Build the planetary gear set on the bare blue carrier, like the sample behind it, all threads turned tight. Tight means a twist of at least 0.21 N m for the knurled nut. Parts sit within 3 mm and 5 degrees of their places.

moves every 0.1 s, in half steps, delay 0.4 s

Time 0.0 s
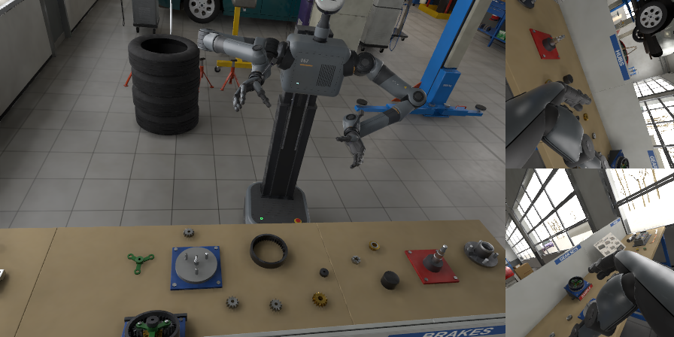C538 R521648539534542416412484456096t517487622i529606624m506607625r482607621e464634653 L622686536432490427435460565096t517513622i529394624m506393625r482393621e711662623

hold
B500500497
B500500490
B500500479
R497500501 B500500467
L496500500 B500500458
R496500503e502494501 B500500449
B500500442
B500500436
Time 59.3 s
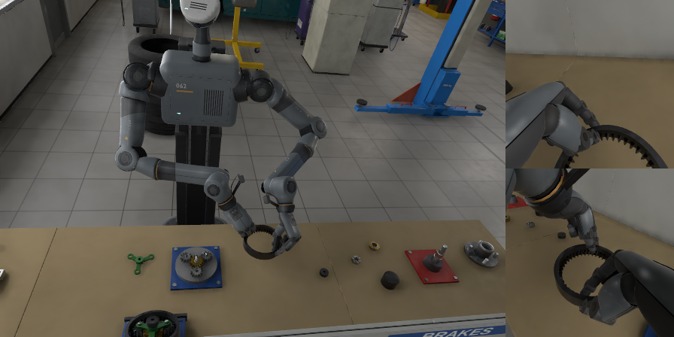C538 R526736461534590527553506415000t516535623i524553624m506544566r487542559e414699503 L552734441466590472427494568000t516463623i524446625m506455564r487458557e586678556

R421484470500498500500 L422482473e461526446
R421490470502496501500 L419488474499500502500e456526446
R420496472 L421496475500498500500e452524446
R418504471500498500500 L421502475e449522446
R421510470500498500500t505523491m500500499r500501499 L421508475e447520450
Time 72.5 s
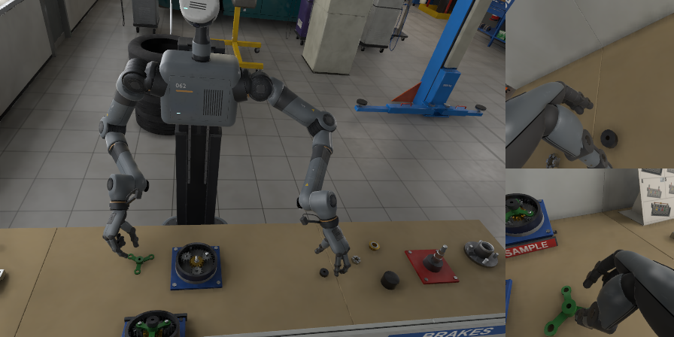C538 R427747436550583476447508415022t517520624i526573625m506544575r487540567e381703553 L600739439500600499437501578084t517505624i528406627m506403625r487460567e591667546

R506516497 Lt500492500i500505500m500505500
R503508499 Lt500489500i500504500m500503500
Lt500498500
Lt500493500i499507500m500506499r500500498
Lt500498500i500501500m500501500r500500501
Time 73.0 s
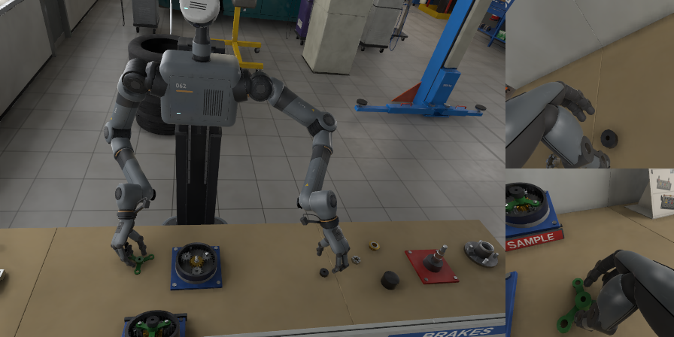C538 R432754434551583476447507415024t517519624i526574625m506544575r487540567e387706550 L600739438500600499437500578060t517496624i527419625m506418625r487460567e591667546

Lt500496500r500500501
Rt500504500i500497500 Lt500498500r500500501
R500502500t500509500i499492500 Lm500499500
R500504500t500512500i499488500
Rt500503499i500497499
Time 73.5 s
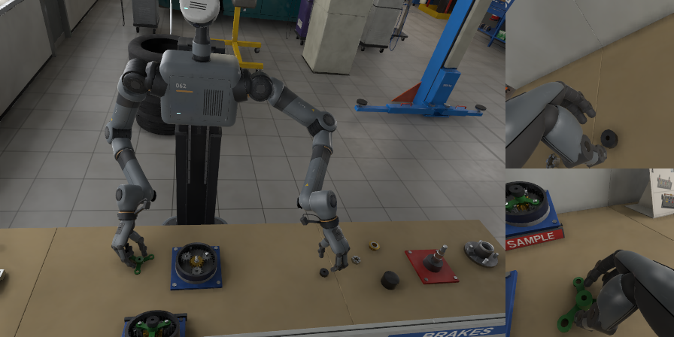C538 R432755434551583475447507415024t517519624i526574625m506544575r487540567e387706550 L600739439500600499437500578047t517486624i526423625m506423625r487460567e591667546

Rt500508498i499493498m500500498r500500498
Rt501513496i499489496m500500497r500500497 L500500500
hold
Rm500500497r500500497
Rt501506499i500494499m500500497r500500497
Rt501504499i500496499m500500497
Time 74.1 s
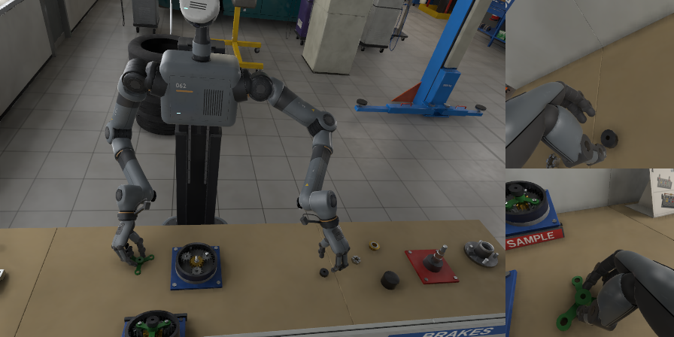C538 R432755434551583475447507415012t517527623i525566624m506544575r487540566e387706550 L600739439500600499437501578046t517485624i526422625m506422625r487460567e591667546

Rm500500497r500500497
R500498500m500500497
R503486499i500495499m500500497r500500497
R506472501
R515456501m500500498r500501498
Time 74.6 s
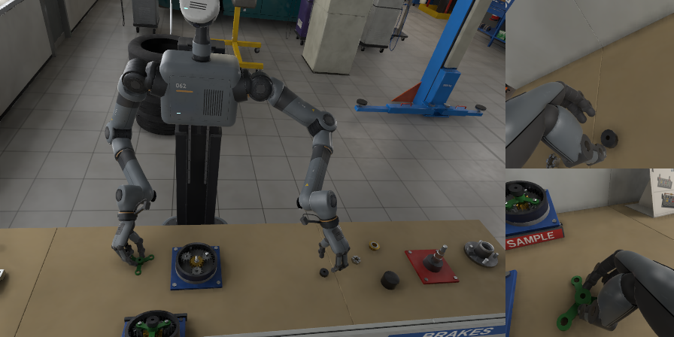C538 R432755434551583475447507415009t517529623i525565624m506544570r487540562e387706550 L600739439500600499437500578046t517485624i526422625m506422625r487460567e591667546

R529444501e499500488
R550440499500498500500t501507499i499493498m500501498r500502499
R566442498t501508499i499491498
R584448499500496500500t502510498i499490497
R593458499t502512497i499489496
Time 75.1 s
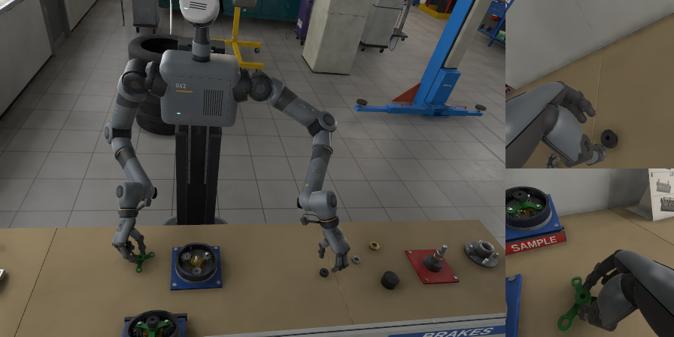C538 R434750434551583475447507416009t517529623i525565624m506544566r487541558e387706550 L600739439500600499437500578046t517485624i526422625m506422625r487460567e591667546

R595468500500496500500t503513497i499488496e549512462
R598476499t503514496i499487496e550508461
R590488500501498498500t504515496e541504460
R581496499501496498500i499486496r500500499e523498456
R563508501e515496463
